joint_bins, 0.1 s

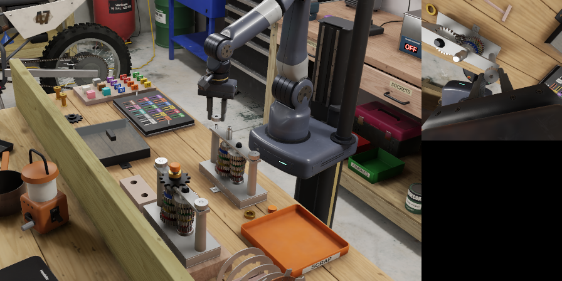R joints 4 9 103 0 68 -39, 387 -22 197, -1 0 -100, 57 -82 0, 31. Torso joints 514. Base. Camera 1420 1095 959, -59 -65 -49, -75 66 3

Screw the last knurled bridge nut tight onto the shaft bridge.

128 128 128 128 128 128 3 128 128 128 128
